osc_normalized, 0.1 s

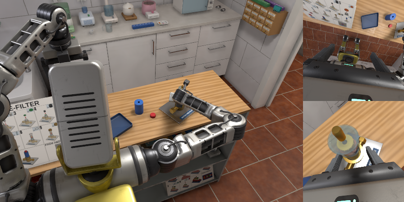R 471 -507 76, 58 -37 -73, -54 -84 0, 74. L 341 13 464, 0 0 -100, 0 -100 0, 110. Base. Camera -332 -29 931, 68 -26 -68, -35 -94 1

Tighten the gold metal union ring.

[-0.002, -0.001, -0.004, 0.001, 0.002, 0.195, -0.34, 0.000, 0.000, 0.000, 0.000, 0.000, 0.000, -1.00, 0.000, 0.000, 0.000]
